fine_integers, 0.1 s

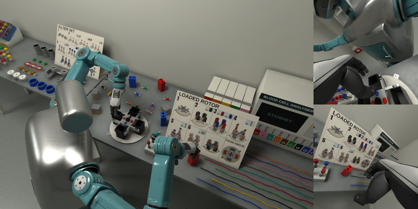R 496 -318 239, -1 0 -100, 100 2 -1, 61, tips 15 9 124, 21 85 126, 4 85 125. L 351 112 176, 0 -1 -100, 58 82 -1, 47, tips 15 -16 124, 21 -78 125, 4 -78 126. Base. Camera 175 -684 1092, 31 60 -74, 89 -46 0
49601,-31761,23861,-21945,-22446,105,6065,1521,933,12443,2104,8469,12558,414,8527,12535,35086,11162,17609,9522,29901,-128,4696,1481,-1580,12436,2084,-7765,12536,396,-7787,12572,0,0,0

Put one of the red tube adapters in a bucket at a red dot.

54522,-29108,20161,-21923,-22550,-16,4708,1521,1133,12443,2104,8169,12558,414,8227,12535,35908,15713,20109,4466,31133,-149,4710,1461,-1576,12437,2080,-7771,12533,400,-7793,12567,-1,6,1
